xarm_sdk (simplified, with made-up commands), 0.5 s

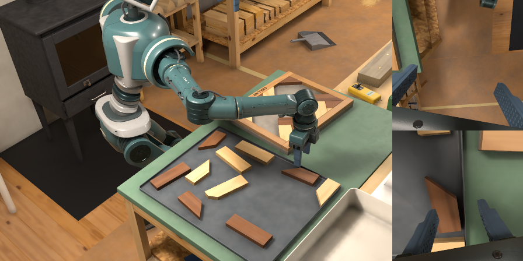R 266 -675 67, 0 0 -100, 88 47 0, 56. L 417 -7 300, 0 0 -100, 0 100 0, 110. Base. Camera -505 -1576 1125, 33 71 -62, 87 -48 -9
right.set_servo_cartesian([265.6, -674.9, 66.6, 179.9, 0.0, 118.2])
right.set_gripper_position(437)
left.set_servo_cartesian([416.6, -6.5, 300.0, -179.9, 0.1, -179.9])
left.set_gripper_position(850)
base.move(0.0, 0.0, 0.0)

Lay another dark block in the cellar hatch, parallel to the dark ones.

right.set_servo_cartesian([250.0, -701.9, 56.6, 180.0, 0.4, 113.8])
left.set_servo_cartesian([416.8, -6.4, 299.8, -180.0, 0.0, -179.9])
base.move(0.0, 0.2, 0.0)
